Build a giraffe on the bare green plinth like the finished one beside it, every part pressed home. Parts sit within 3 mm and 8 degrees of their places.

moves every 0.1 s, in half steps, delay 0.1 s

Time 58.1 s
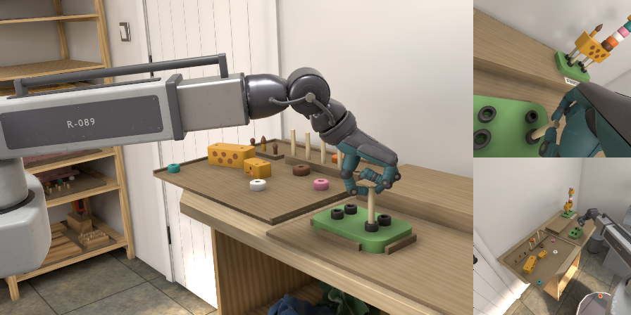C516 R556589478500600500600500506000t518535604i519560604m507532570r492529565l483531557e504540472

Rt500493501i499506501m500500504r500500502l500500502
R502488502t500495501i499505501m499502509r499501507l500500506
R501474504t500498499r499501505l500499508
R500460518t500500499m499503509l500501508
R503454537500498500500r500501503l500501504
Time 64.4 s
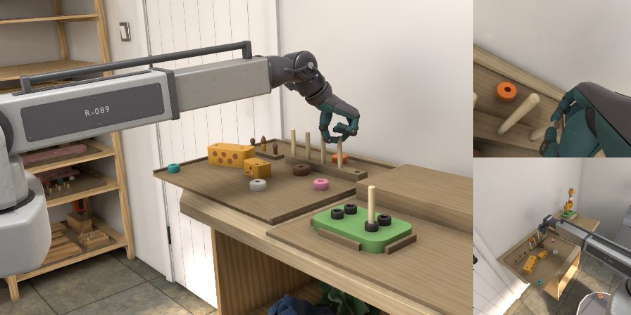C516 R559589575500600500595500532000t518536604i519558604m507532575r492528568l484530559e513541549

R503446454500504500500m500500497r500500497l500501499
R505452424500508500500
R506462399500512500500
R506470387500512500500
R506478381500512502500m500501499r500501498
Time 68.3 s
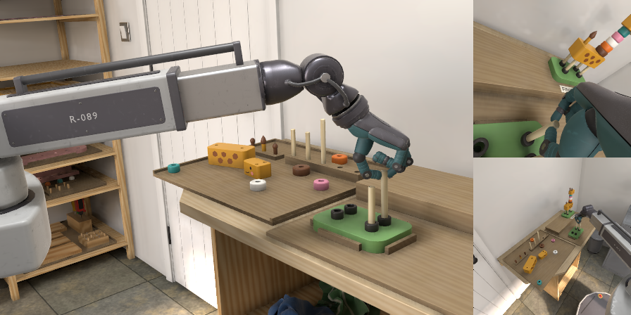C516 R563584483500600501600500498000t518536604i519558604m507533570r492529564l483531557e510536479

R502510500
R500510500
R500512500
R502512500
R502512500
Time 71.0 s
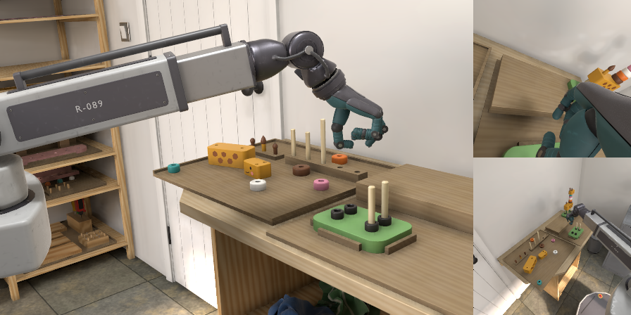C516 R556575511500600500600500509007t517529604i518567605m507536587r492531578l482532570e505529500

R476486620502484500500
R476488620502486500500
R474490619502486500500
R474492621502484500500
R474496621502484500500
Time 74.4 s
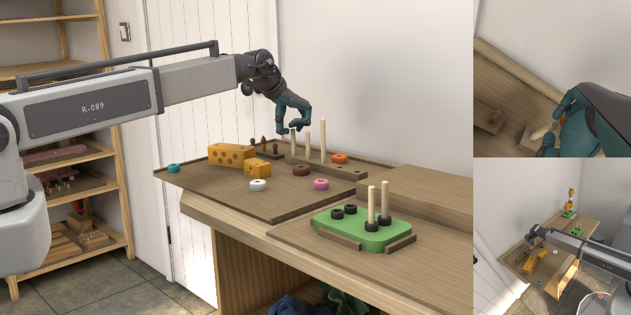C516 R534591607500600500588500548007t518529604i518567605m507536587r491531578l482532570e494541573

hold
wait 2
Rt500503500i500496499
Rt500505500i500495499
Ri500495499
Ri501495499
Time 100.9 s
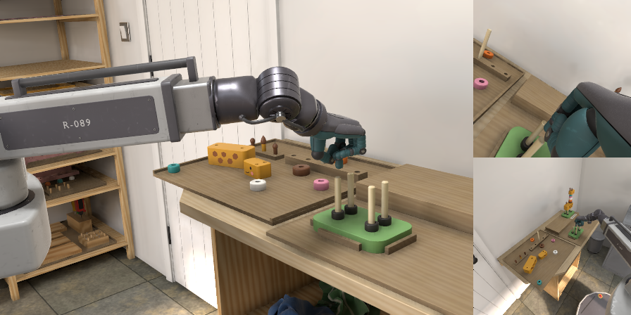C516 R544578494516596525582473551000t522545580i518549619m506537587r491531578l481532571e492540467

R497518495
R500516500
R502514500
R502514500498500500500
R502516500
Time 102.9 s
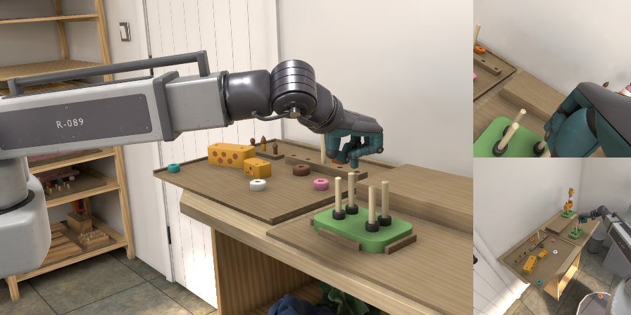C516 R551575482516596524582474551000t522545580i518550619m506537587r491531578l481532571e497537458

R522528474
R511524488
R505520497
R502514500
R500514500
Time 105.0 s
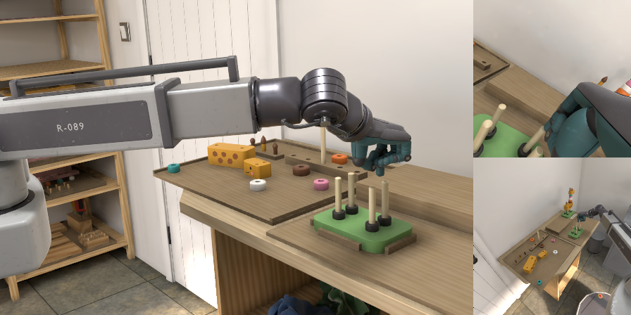C516 R561579482515596524582474551000t522545580i518549619m506537587r491531578l481532571e508540456

R505516503
R502514500
R500514500
R500514500
R502518500
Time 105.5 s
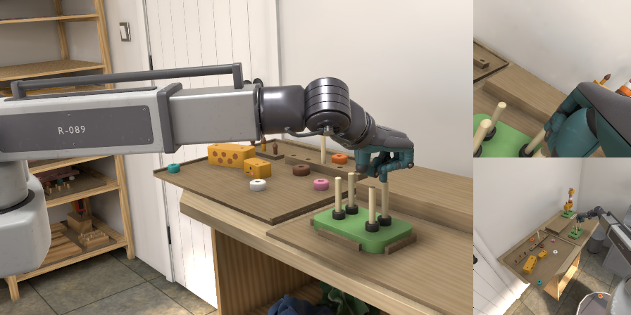C516 R562582483516595525582473550000t522545580i518550619m506537587r491531578l481532571e509543457

R502524500
R502526500
R504528503
R504528503
hold
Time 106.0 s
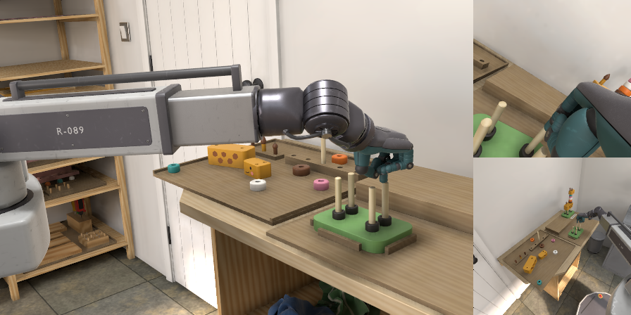C516 R562582483517595526582472550000t522545580i518550619m506537587r491531578l481532571e509544456

hold
R502516500
R502504500
R502484500
R500466502i500499500
R498462502
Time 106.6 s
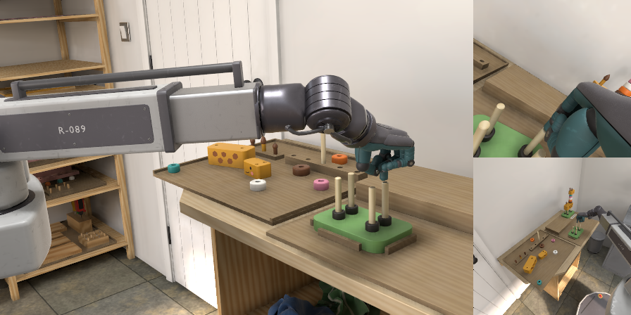C516 R562580483516596525582473550000t522545580i518550619m506537587r491531578l481532571e509542457

R500474500
R502488500
hold
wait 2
Rt499500502i500503501m500500501
Rt498497515i499515503m500504506
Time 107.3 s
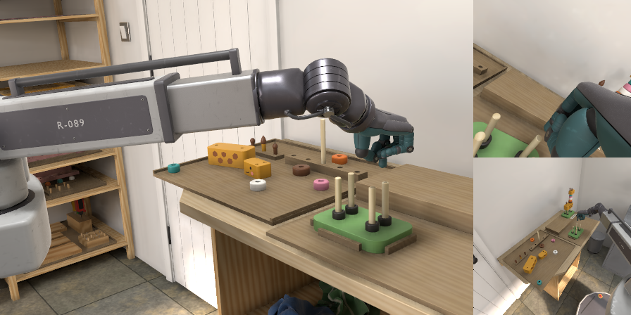C516 R562575483516596525582473550000t522545580i518549619m506537587r491531578l481532571e509537457

Rt496480535i500530504m499524528
Rt495458539i504544500m498544534l501500500
Rt495449526i505535498m499555527
Ri505521497m502542511
Ri504512497m502525502
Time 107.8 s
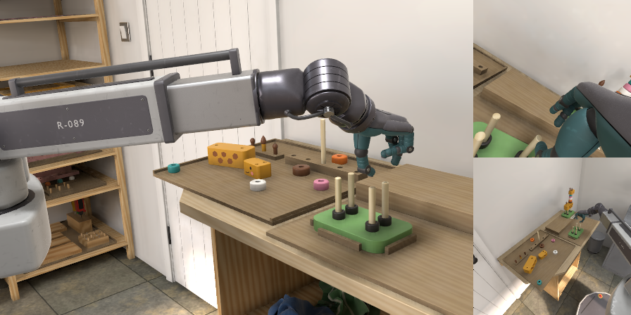C516 R562575483516596525582473550059t516510622i520592622m504576621r491531578l481532571e509537457

Ri502507498m502514499
Rt500498500l501501500
hold
R499498506t500505500i500496501m500495500
R492494519498498500500t500509500i500493502m500491500
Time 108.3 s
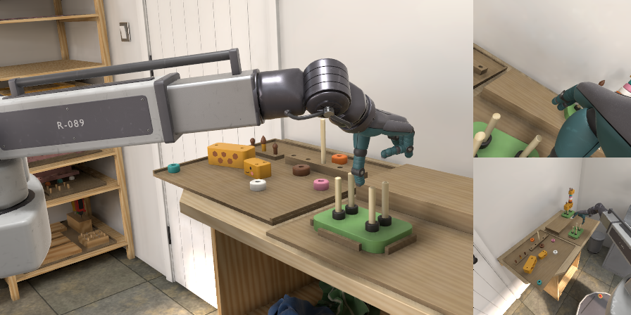C516 R562575483516596525582473550093t515490622i524603619m507604623r491532578l481532570e509537457

R483486535498496502500t500511500i500490503m500488500
R473480552498494502500t500505500m500495500
R465478573495492503500t500505500i500494501m500495500
R455476591495492503500i500498500
R448482604495492503500t500504500i500498500m500497500
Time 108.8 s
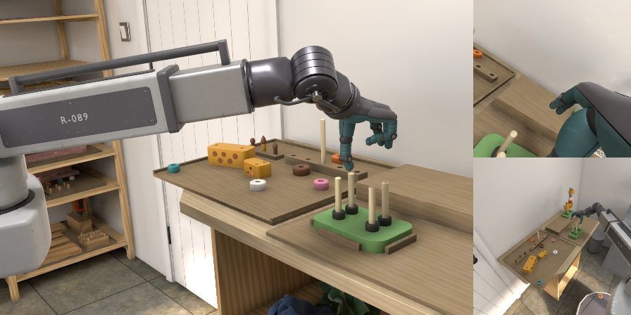C516 R556571494514596523580476554077t515501622i524593622m507593623r491532578l482533570e504533466

R445492611495490503500t500502500m500499500
R445500613495488503500
R443504613495488505500
R443506611493490505500
R445508611493490503500
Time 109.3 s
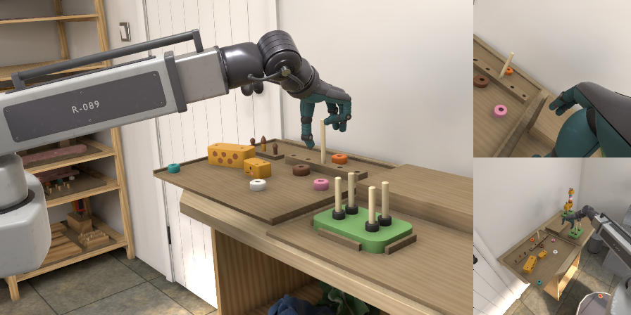C516 R540569523509598518576481563071t515505622i524591622m506591623r491532578l482533570e493530490

R445510613495490503500
R443514613495488503500
R443516611495488503500
R445516609495490503500
R445518611493490503500
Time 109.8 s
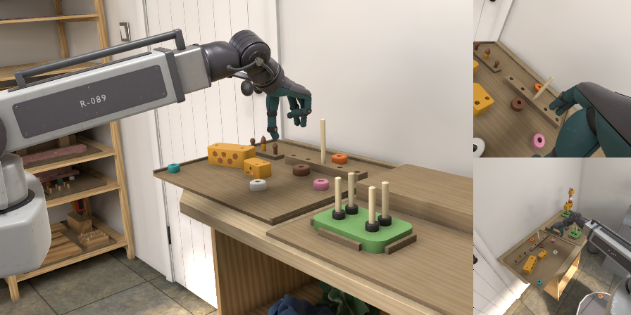C516 R524572553505599513570487571071t515505622i524591622m506591623r491532578l482533570e483530515

R445520611493490503500
R443522609495490503500
R443524609495490503500
R446526607495490503500
R446528607495490503500
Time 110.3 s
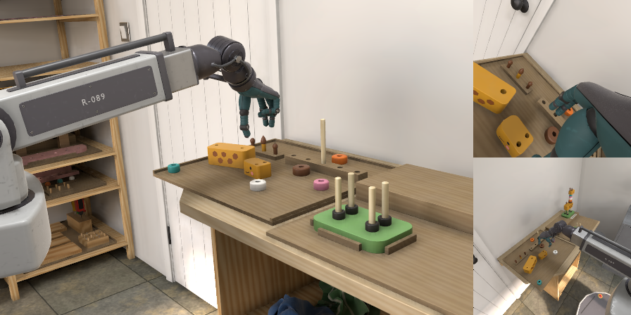C516 R509578583502600506563494577071t515504622i524591622m506591623r491532578l482533570e474533540

R449528602496490501500
R452526594496490501500
R462526578496492501500
R470526559498496502500
R480520539500496502500
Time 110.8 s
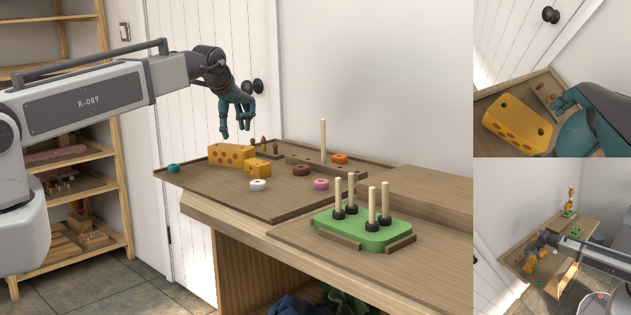C516 R495585609501600501557499582071t515505622i524591622m506591623r491532578l482533570e466538564

R490512520
R496508509500498500500
hold
R502500500
hold
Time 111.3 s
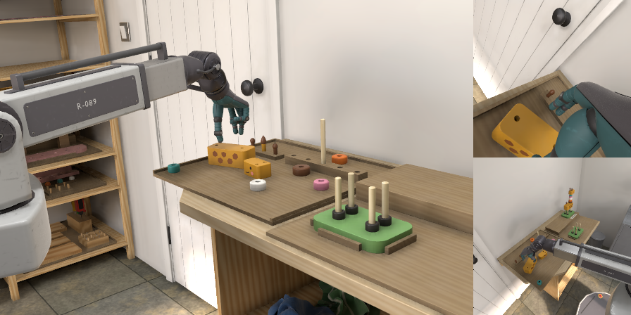C516 R492589615500600500555500583071t515504622i524591622m506591623r491532578l482533570e464540570

hold
hold
hold
R505498497
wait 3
R500510498
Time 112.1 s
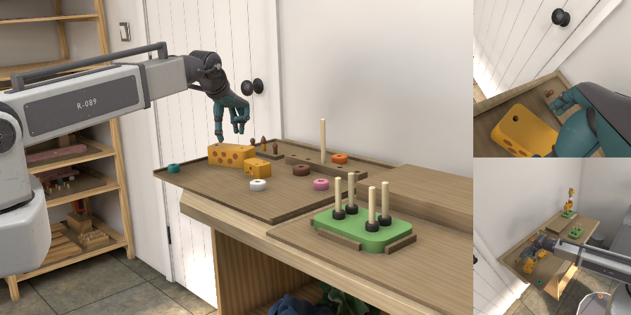C516 R492589615500600500555500583071t515504622i524591622m506591623r491532578l482533570e465540570

R500518498
R500524498500502502500
R500526498
R500528498
R500528498
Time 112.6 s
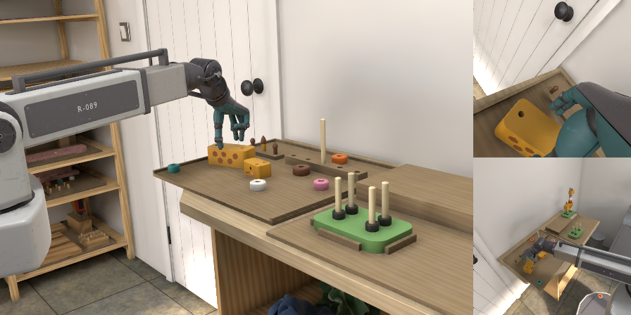C516 R492594615500600500556500583071t515505622i524591622m506591623r491532578l482533570e464544570

R502526498
R502522498
R502514498
R502508498
hold
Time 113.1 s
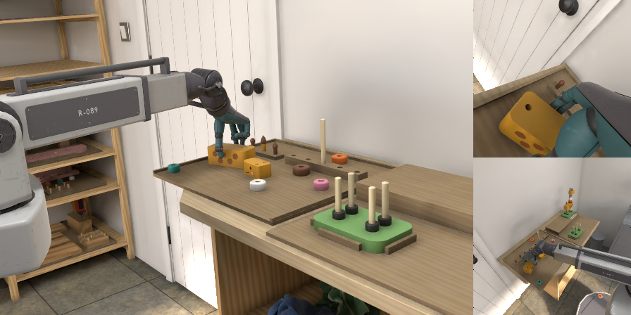C516 R491600615500600500556500583071t515504622i524591622m506591623r491532578l482533570e464549570

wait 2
Rt500503500i500491501m500496500
Rt500504500i500489501m500495500
Rm500495500
Rt500503500i500499500m500495500
Rt500503500i500502500m500495500
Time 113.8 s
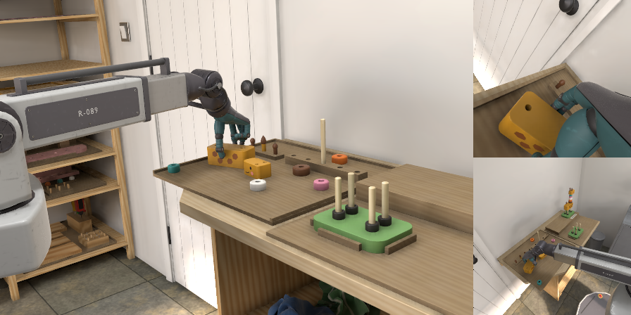C516 R492600615500600500556500583062t515508622i524583623m506587623r491532578l482533570e464549570

Rm500495500
Rt500503500m500495500
Rt500504500m500499500
Rt500501500
Rt500514498i499493500m500493499r500499498l501499499
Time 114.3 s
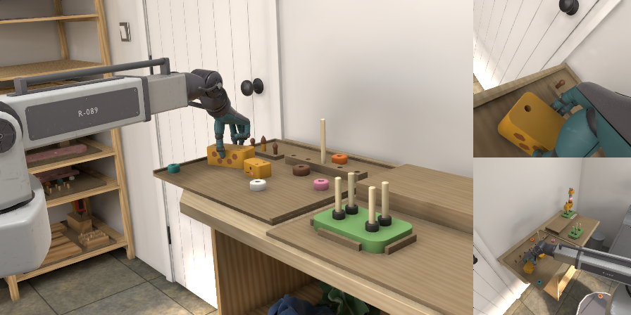C516 R492600615500600500556500583057t515511622i524585623m506582623r491532578l482533570e464549570

Rt502528494i499486500m499485497r500499496l501499496
Rt503538489i499481499m499479495l502499496
R502494498m499479494r500499496l502500496
R502484498t503537488i499482498m500479494r500499496l502500496
R505468495r500499496l501499496
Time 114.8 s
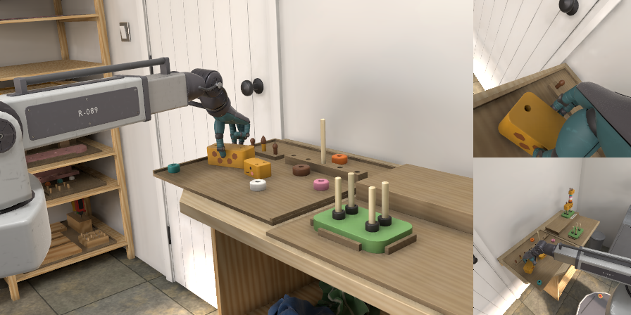C516 R492599615500600500556501583052t516513622i524581623m506580623r492530574l483531566e464549570

R509450485t503538488r500499496l501499496
R517438465500502500500r500499496l501499496
R528432440500504500500
R541438417500506500500r500499496l500500497
R551450400500508500500
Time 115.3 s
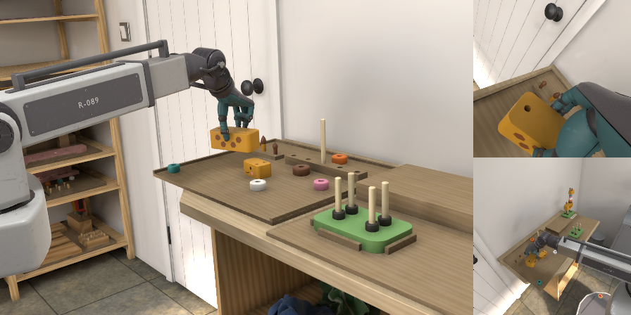C516 R496585605500600500557500582052t516513623i524580623m507580623r492529569l484530560e467538563

R555460391500510500500r500500496
R555466387500508500500
R556468385498508500500
R558470385498508500500r500500497l501501499
R558472385500508500500
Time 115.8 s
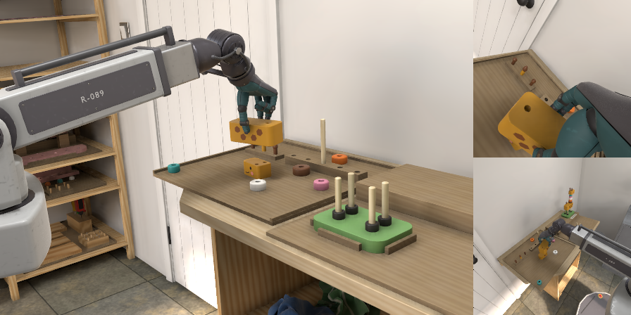C516 R509576579500600500563500578052t516513623i524580623m507580623r492529566l483530557e475530540

R558474383500510500500
R558476383498510500500
R558478383498508502500
R560480384498508500500
R560482384498510500500
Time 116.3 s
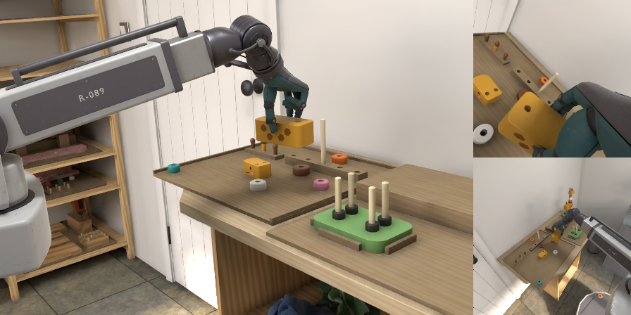C516 R525568545499600501569500572052t516513623i524580623m507580623r492529565l484531556e485524515

R558486383498510500500
R558488383498508500500
R558492383498508500500
R560496384500510500500
R557502389500510500500
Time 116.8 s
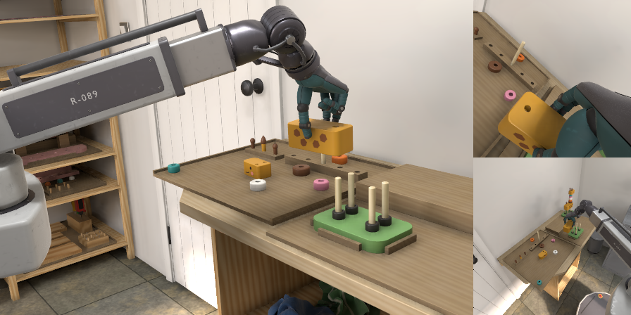C516 R540565513500600501575500566052t516513623i524580623m507580623r492529565l484531556e497521491

R551506400498508500500
R541512417498506500500
R531518437498504500500
R523520458498504500500
R513516476
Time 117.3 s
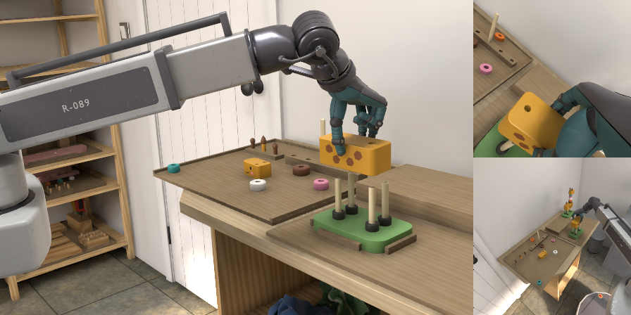C516 R552568491500600501579500562052t516513623i524580623m507580623r492529565l484531556e507523472

R506508491
R502502498
R502500500
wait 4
R500500502
hold
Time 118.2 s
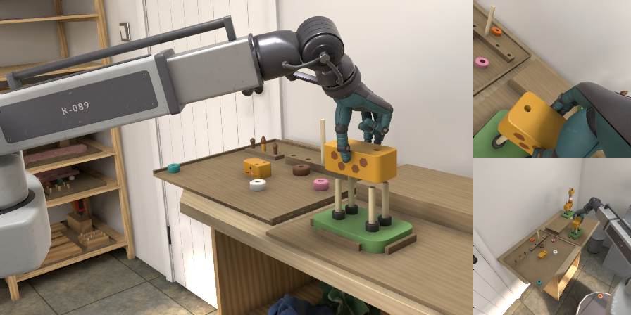C516 R553570489500600500579500561052t516513623i524580623m507580623r492529565l484531556e509525469

hold
hold
R502500500500500502500
R504506503499500504500
R505510503497502504500
R504510503
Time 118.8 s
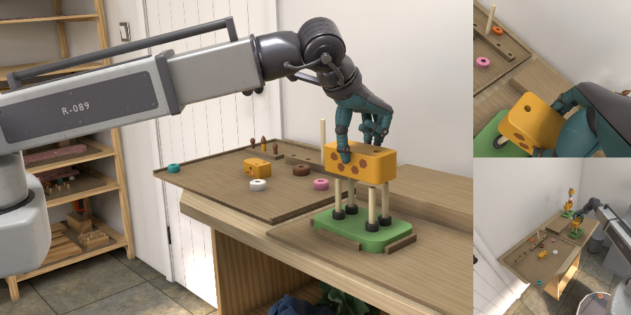C516 R553571489498600499579502561052t516513623i524580623m507580623r492529565l484531556e509525470

R502510502
R502510500
R506508499
R504508499
R500510500500500502500
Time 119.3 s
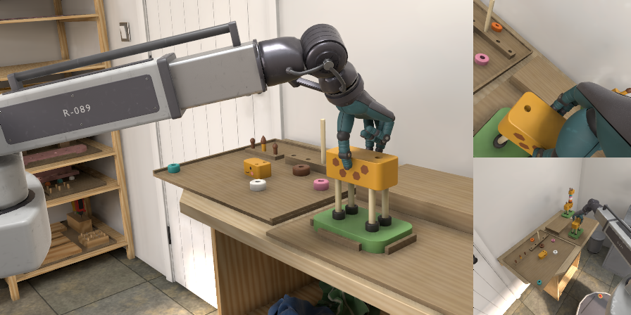C516 R554574489498600499580502560052t516513623i524580623m507580623r492529565l484531556e510527471

R500510502
R500510502
R500508500
hold
hold
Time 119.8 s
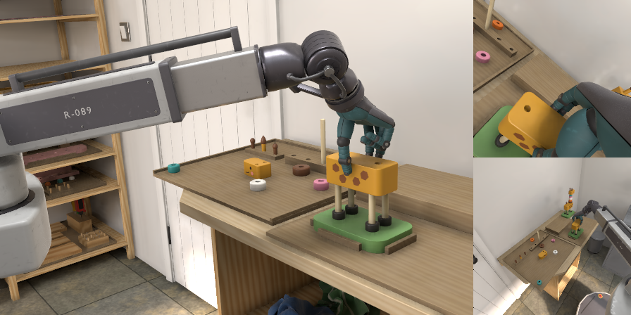C516 R553576489497600499580503560052t516513623i524580623m507580623r492529565l484531556e510529471

hold
R500506500t505546481i498478497m498474492l500500501
R500512500t505548479i498476496m498473491
R500514500t505549478
R502520500
R502524500
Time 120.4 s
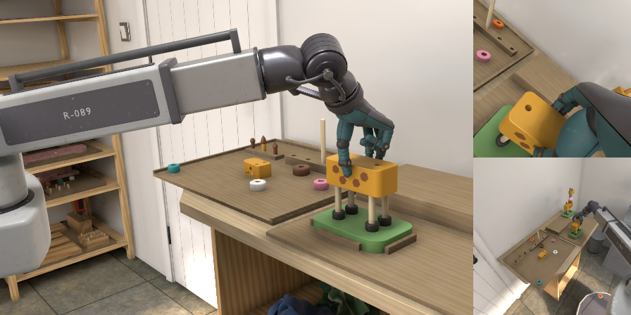C516 R553577489498600499580502560051t515515622i523581623m505581623r492529565l483531556e510530471

R502526500
hold
hold
hold
R502510500t502527493i499487499m500486497r500500499
R500500500t500501500i500501500m500501500r500500499
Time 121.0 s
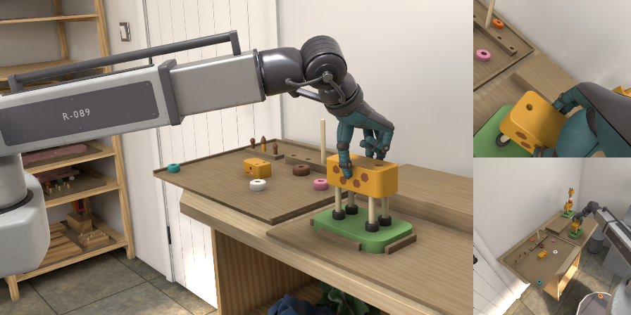C516 R553578489498600499580502560051t515515622i523581623m505581623r492529565l483531556e510531471

R500498500t500499500r499500500
Rr499500500
Rt500500499i500501500m500501500r500500499
Rr501500500
Rt500496500i500504500m500504500
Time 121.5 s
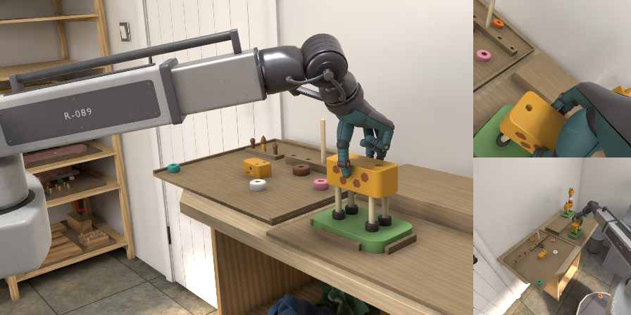C516 R553578489497600499580503560057t515512622i523584623m505584623r492529565l483531556e510530471

Rt500491500i500508500m500508500r500500503l500500502
R502488500t500491500i500509499m501510500r499502509l499500507
R502474502t500495500i500504500m501506500l499501511
R498456508t500499500m501501500r499502508l499501508
R496442518t500501500r499501506l500501508
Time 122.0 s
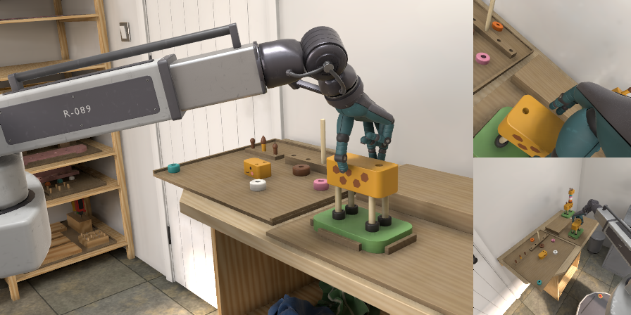C516 R553574489497600499580503560074t515503622i523592622m506593623r492530573l482531565e510528471

R488446551500498500500t500505500i500496501m500495500
R478466587t500508500i500493501m500493500
R472482609500498500500t500511500i500490500m500490500
R470492616500496498500t500509500i500490500m500489500
R470500618502496498500t500506500i500491500m500489500
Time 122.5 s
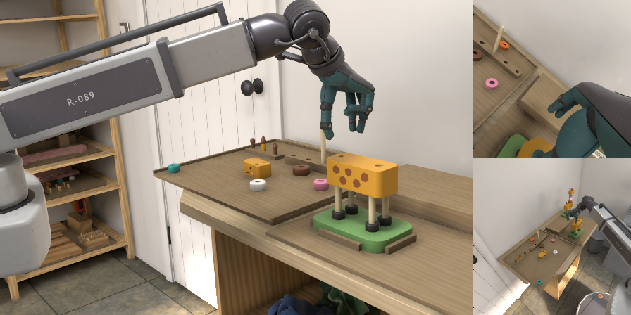C516 R548563509498600498579503561056t515512622i523583623m506584623r491531579l482532570e506519485

R468506618t500504500i500491500m500489500
R470508616502498500500t500504500i500490500m500495500
R470510616502496500500t500506500i500495500m500495500
R470512616t500507500i500496500m500496500
R468512616502496498500t500501500i500498500m500498500
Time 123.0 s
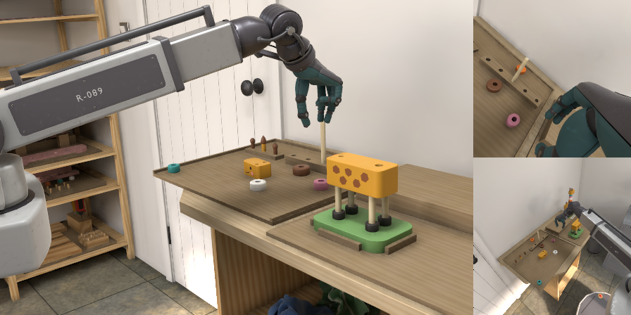C516 R539565541498600498577502563036t515520622i523571623m506572623r491531579l482532570e499520510

R468514616t501513496i499490498m500490497r500500497l501500499
R470518616502498500500t500501500i500499500m500499500r500500499l500501501
R470520616502498500500t500504499i500499500m500498500
R471520614502496500500t499497502i501505501m500504502
R471522614i501502500m500502500
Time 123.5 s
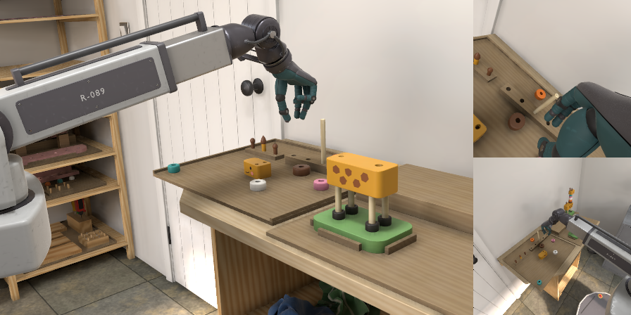C516 R530570573499600499576502565025t515527621i523567623m506567622r491531578l482532570e493523536

R471524614502498498500t500499501m500502500
R469526614500496498500
R469528612
R471530613502498500500
R472530611
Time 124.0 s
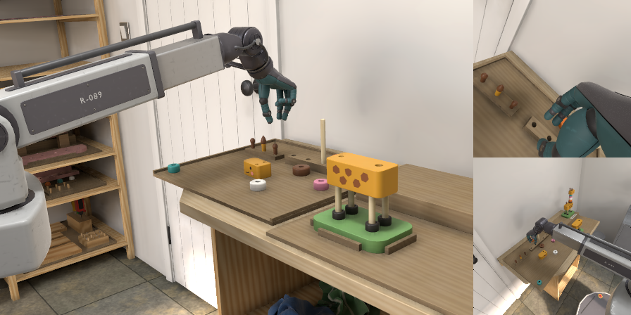C516 R522577604500600499574501567028t515526622i524569623m506569623r491531579l482532570e487529563

R473530603502496500500
R475526593
R481526574502498498500
R487526555
R493518533
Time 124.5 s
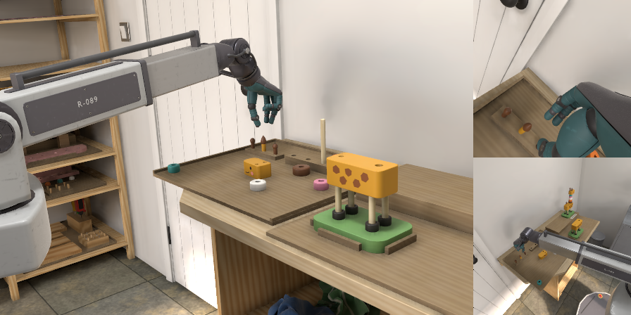C516 R515585629500600499573500569028t515526622i524569623m506569623r491531579l482532570e483535586

R496510520
R498506508
hold
hold
hold
hold
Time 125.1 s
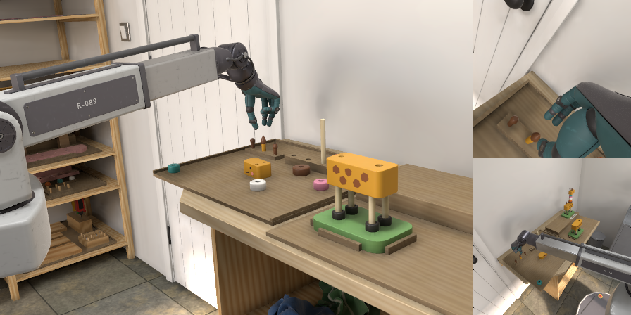C516 R514587633500600500573500569028t515526622i524569623m506569623r491531579l482532570e481538591

R503498496
hold
R503498496
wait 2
R500510498500498500500
R500520500
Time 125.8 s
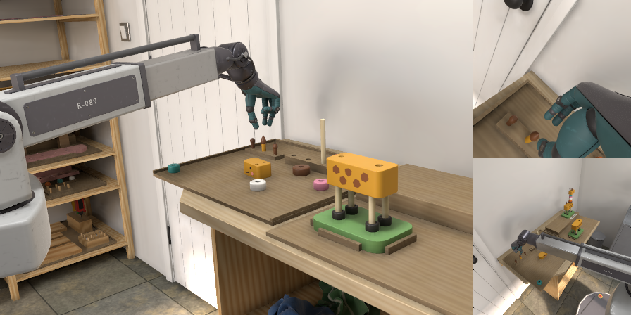C516 R514586632500600500573500569028t515526622i524569623m506569623r491531579l482532570e482538591

R500526500
R500526500
R502528498
R502528498
R502526498
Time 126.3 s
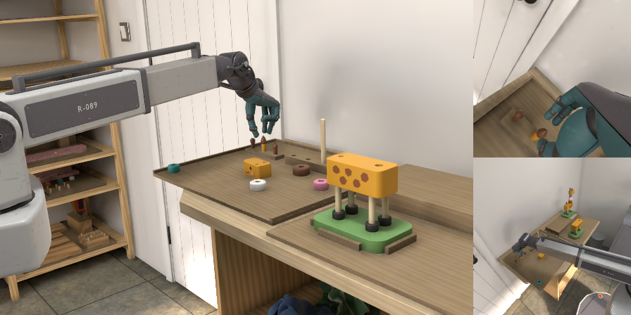C516 R514593632500600500572500569028t515526622i524569623m506569623r491531579l482532570e481544591

R500520498
R500514498
R502510498
hold
hold
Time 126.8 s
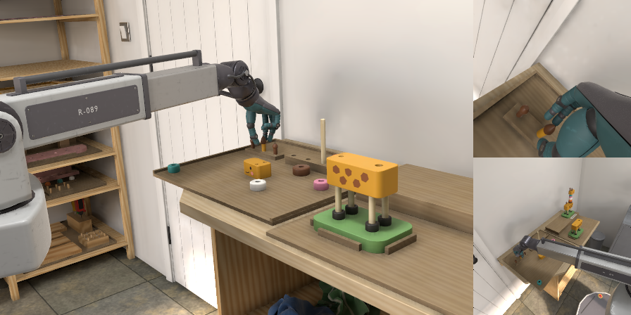C516 R514598632500600500572500569028t515526622i524569623m506569623r491531579l482532570e481548591

hold
Rt500505499i500498500m500497500
Rt500508500i500495500m500493500
Rt500511500i500491500m500490500
Rt500504500i500491499m500495500
Rt500504500i500496500m500495500
